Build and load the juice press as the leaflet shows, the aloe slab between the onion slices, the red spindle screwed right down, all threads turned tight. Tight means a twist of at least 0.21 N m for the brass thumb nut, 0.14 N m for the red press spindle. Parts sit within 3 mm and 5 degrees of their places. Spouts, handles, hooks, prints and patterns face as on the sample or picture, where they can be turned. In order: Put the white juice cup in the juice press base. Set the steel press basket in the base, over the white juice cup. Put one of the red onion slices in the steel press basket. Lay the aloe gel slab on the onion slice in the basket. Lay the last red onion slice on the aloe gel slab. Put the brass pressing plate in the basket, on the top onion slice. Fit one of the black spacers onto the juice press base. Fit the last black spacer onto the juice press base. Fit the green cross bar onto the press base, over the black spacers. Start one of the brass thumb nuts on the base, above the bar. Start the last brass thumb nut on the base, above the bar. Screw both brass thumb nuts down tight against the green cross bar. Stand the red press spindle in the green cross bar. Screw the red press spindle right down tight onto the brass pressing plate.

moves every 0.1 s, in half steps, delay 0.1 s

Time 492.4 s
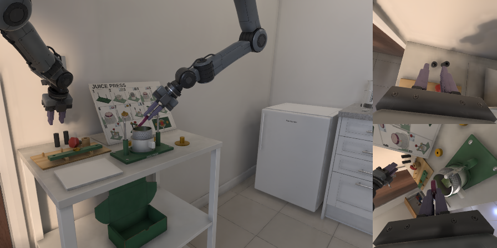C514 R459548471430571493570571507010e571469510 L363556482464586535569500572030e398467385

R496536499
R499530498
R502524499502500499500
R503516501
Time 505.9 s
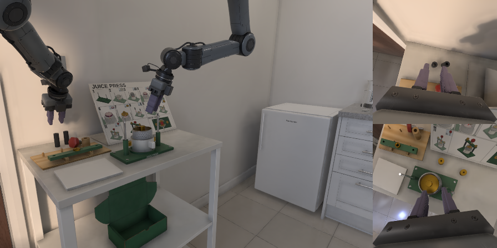C514 R466540474463592511527499596034e560472512 L363556482464586535569500572030e398467384

R575472553499494503500e585436535
R580484556499496503500e583426535
R580492556501496502500e570418540
R578494556501494502500e560412541
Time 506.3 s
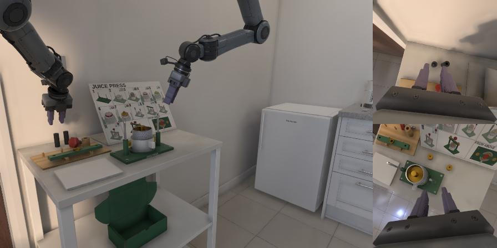C514 R483534486461592509523500597034e577458521 L364556482464586535569500572030e398467384

R580494556501494502500
R577494553501496502500
R566494546501496502500
R545496534
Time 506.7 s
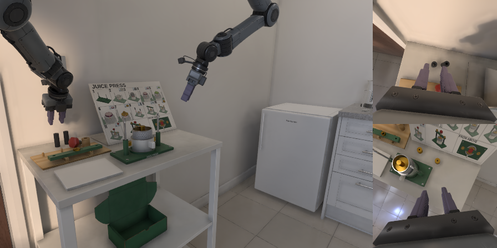C514 R499533497459591508520500598034e589438530 L363556482464586535569500572030e398467384

R528498520500498500500
R513500508
hold
hold
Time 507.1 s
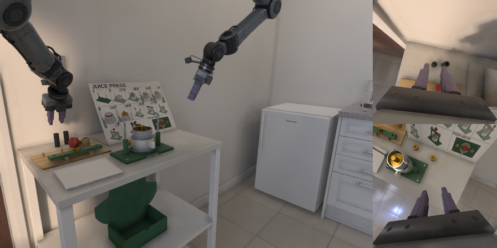C514 R505532501459591508518500598034e592429532 L363556482464586535569500572030e398467384

R500500500
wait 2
R500502500
R500510500e500510500 L500510500e506514498
R500524500e501524502 L500526500e506530498
R500534500e501534502 L502536499e502538499
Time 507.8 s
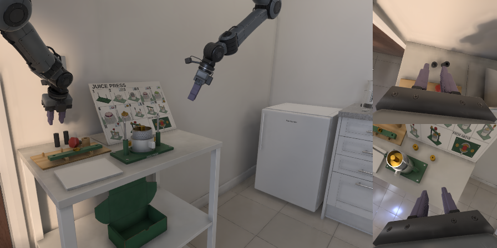C514 R505533502459591508518500598034e592430532 L363557482464586535569500572030e399468384

R500532500e501532502 L500530500e499532498
R500518500e500518500 L500518500e499520498
R500506500
hold
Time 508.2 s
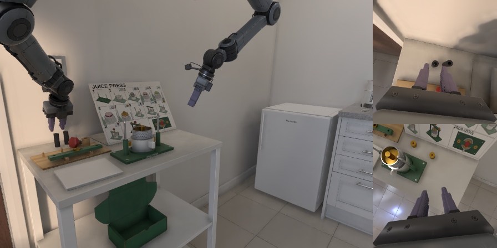C514 R505539501459591508518500598034e592436533 L363563482464586535569500572030e399474384

hold
hold
L497508503
L494516506499502498500
L491526511
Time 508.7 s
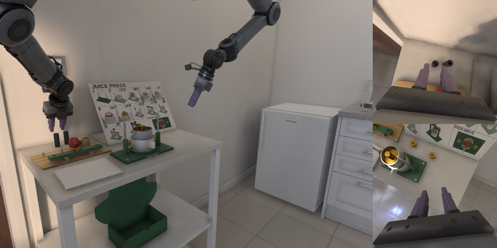C514 R505539501459591508518500598034e592436533 L363564482464586535569500572030e399475385

L488534515
L488532515
L489526512
L492520507
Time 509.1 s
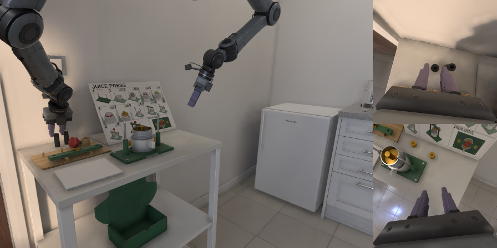C514 R505539502459591508518500598034e592436533 L361570485465587535570499572030e400475392

L495514504
L499508503
L499502503
hold
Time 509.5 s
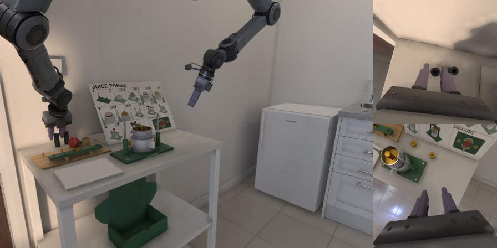C514 R505539501459591508518500598034e592436533 L360574486465587535570499572030e401476395

L499500498500500500470
hold
L500500500
hold
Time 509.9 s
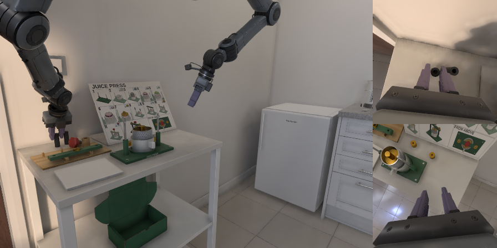C514 R505539501459591508518500598034e592436533 L359574486465587535570499572019e401476395

hold
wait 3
R500496500 L500494500
R500482500e500482500 L500482500e502484499
R500468500e500466500 L500470500e503468501
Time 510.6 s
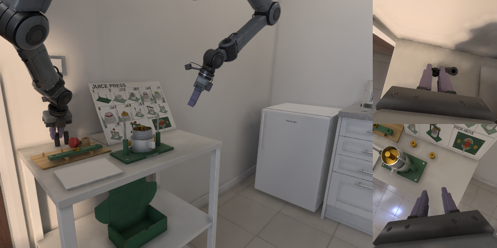C514 R505539501459591508518500598034e592436533 L359573486465587535570499572018e401476395

R500466500e500464500 L501466502e501462504
R500478500e500476500 L500476500e501474502
R500490500
hold
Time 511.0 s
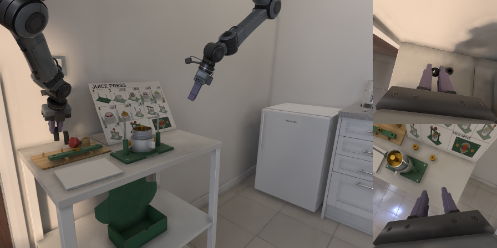C514 R505532502459591508518500598034e592430533 L359567486465587535570499572018e401469395

hold
hold
L500486500
L504472499
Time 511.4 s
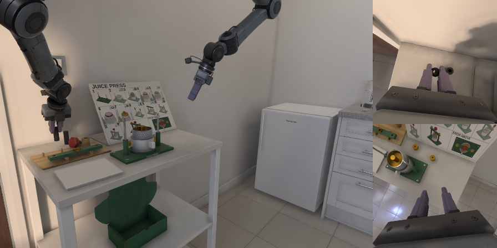C514 R505532502459591508518500598034e592429533 L359566486465587535570499572018e401469395

L520460491498504501500
L541454484498506501500
L563454475499510498500
L580460469499512498500
